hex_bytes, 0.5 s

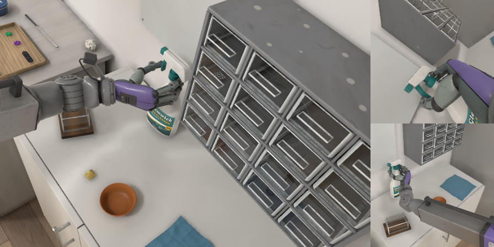R 61 563 580, 67 -6 74, 74 -1 -68, 53, tips 17 14 122, 21 83 123, 4 80 123, -12 81 120, -26 81 107. Camera 760, 14 78 61, 98 -17 0

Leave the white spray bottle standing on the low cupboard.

79F7C47D18008008006C080F79880E80683D8007F280080E80280E8018118177FA
